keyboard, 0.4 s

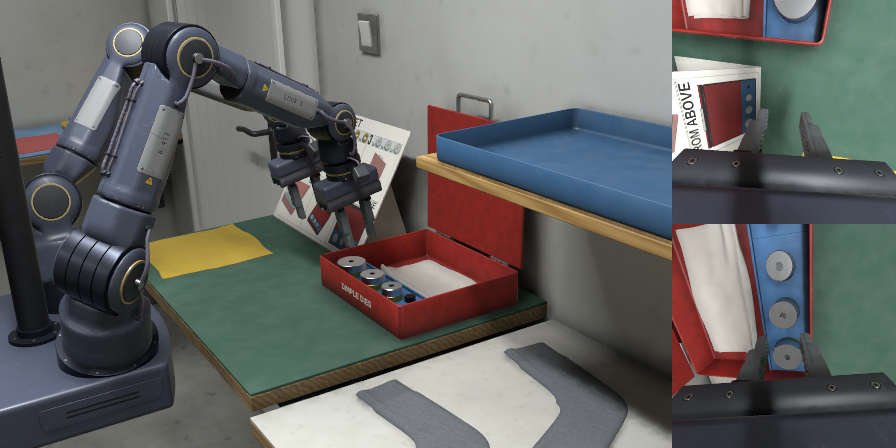R 10 527 1476, 17 98 9, -86 20 -46, 36. L -85 528 1655, 18 98 9, -86 20 -46, 36. Base. Camera 1514, -2 32 95, 100 6 0

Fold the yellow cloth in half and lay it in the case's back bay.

R> a74 f6 w62 k1 j2 L> a75 f7 w61 k1 j3
